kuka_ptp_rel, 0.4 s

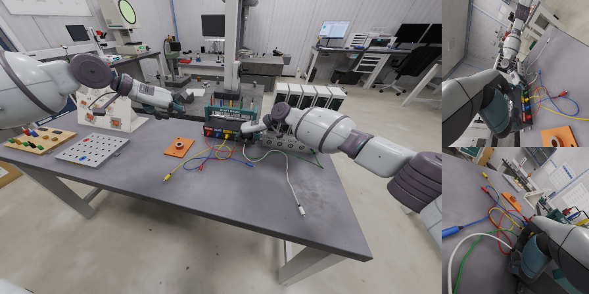R joints 104 24 -85 69 113 -50 -66, 863 62 27, 19 16 -97, -7 99 15, 0, tips 27 44 133, 28 70 135, 9 56 79. L joints 137 84 -104 119 108 -42 -53, 658 337 252, 52 -1 -86, -25 96 -16, 9, tips 25 -37 133, 26 -79 135, 9 -55 93. Torso joints 442. Base. Camera 215 23 536, 73 20 -65, 26 -96 0

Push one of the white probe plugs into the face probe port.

R: PTP_REL {A1 -0.24, A2 0.42, A3 0.58, A4 0.82, A5 -0.62, A6 0.52, A7 -2.31}
L: GRIP(9.1)
